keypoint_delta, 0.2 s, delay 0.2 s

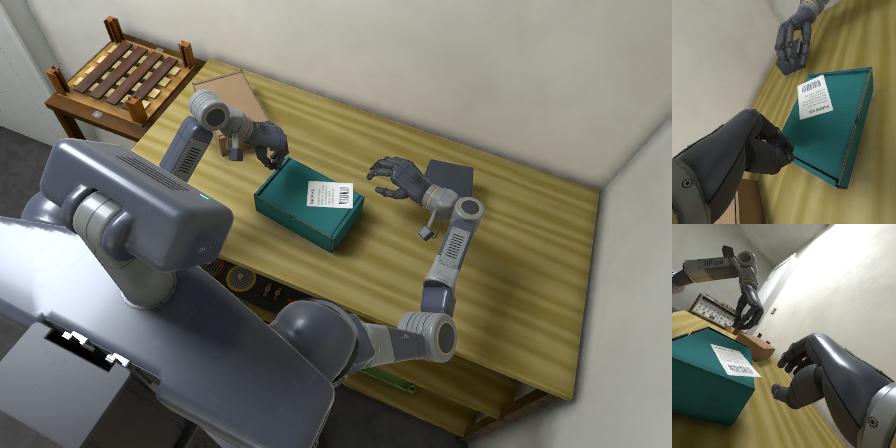R 160 933 707, -61 67 42, -50 -74 46, 26, tips 15 27 124, 21 67 126, 4 67 126, -12 68 122, -28 70 109. L -92 925 744, 5 100 1, -95 5 -32, 0, tips 15 -40 125, 21 -52 126, 4 -51 125, -12 -51 122, -28 -53 110. Base. Camera 1053, 6 85 53, 100 -7 0

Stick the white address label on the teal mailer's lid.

R493542526470486482468473478t500500500i500500500m500500500r500500500l500500500 L518520491500500500500500500t500496499i499504499m500502499r500500500l500500500 B500500500
